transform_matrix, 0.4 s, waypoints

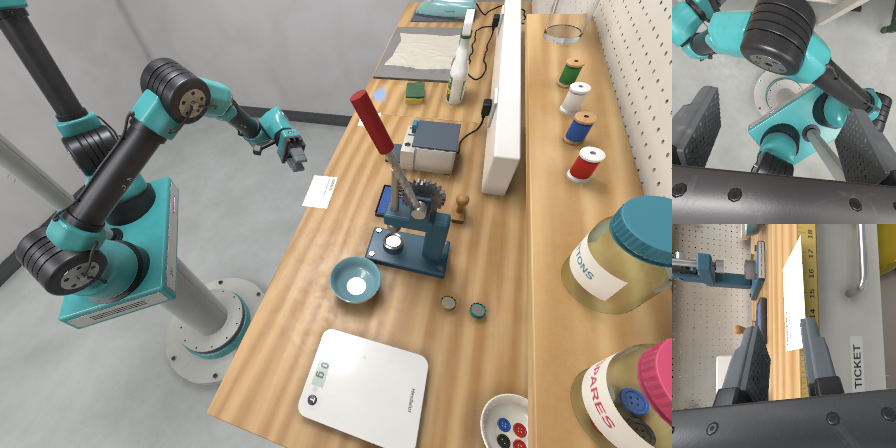R 614 -9 918, 16 -96 -21, -39 13 -91, 28. L 333 36 1443, 26 -32 -91, -67 -74 7, 94. Camera 586 -786 1572, 8 61 -79, 95 -28 -12
right matrix: -0.908 -0.386 0.162 0.614 -0.229 0.133 -0.964 -0.009 0.351 -0.913 -0.209 0.918; gripper: 0.028
left matrix: 0.698 -0.666 0.264 0.333 -0.585 -0.743 -0.325 0.036 0.412 0.072 -0.908 1.443; gripper: 0.094

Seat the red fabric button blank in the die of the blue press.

right matrix: -0.987 -0.045 0.157 0.627 -0.157 0.011 -0.987 -0.026 0.043 -0.999 -0.018 0.879
left matrix: 0.698 -0.666 0.263 0.333 -0.585 -0.743 -0.326 0.036 0.412 0.073 -0.908 1.442
